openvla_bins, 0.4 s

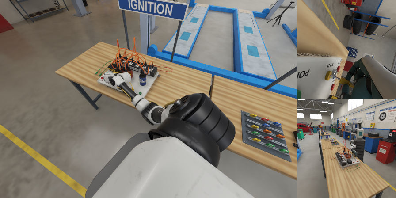R -317 -181 820, -30 -43 85, -94 27 -20, 2, tips 17 34 106, 18 57 108, 7 45 63, -10 43 56, -22 41 51. Base. Head -50 55. Camera 664, 2 -56 -83

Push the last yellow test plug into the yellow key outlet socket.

127 131 137 133 127 129 0 128 128 128 128 128 128 128 128 128 128 128 128 128 128 128 128 128 128 128 128
